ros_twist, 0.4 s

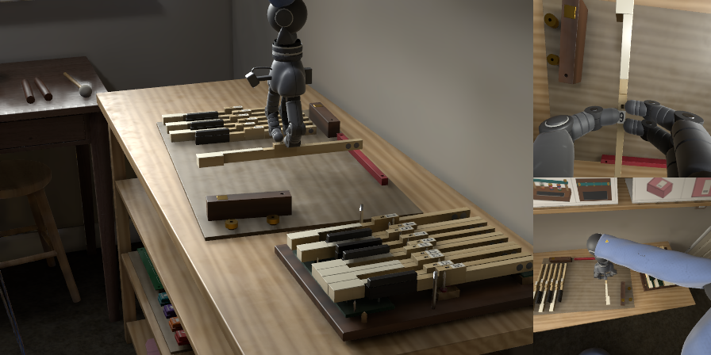R 772 -286 107, 0 0 -100, 6 100 0, 5, tips 0 -15 159, 15 13 160, -15 13 160. Base. Camera 173 -1884 714, 30 88 -37, 94 -33 -1

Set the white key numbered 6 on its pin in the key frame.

twist: {linear: {x: 0.018, y: -0.289, z: 0.015}, angular: {x: 0.00, y: 0.00, z: 0.05}}
gripper: {position: 0.000}
thumb: {thumb_x: 0.000, thumb_y: 0.000, thumb_z: 0.000}
index: {index_x: 0.000, index_y: 0.000, index_z: 0.000}
middle: {middle_x: 0.000, middle_y: 0.000, middle_z: 0.000}
cmd_vel: {linear: {x: 0.000, y: 0.000}, angular: {z: 0.000}}
